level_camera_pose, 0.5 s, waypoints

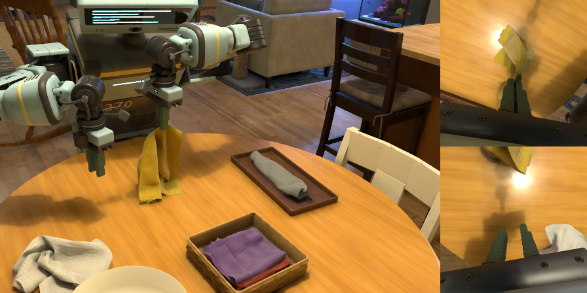R -289 586 959, 1 100 -1, 75 -1 -66, 24. L -134 517 1097, -2 100 2, -68 -3 73, 2. Base. Camera 717, 2 47 88, 100 -5 0
R428647490501600499575499434024 L466629524498600502432497573002 B500500500

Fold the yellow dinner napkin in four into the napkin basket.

R433648495501600499575499434024 L474644535500600500430500572003
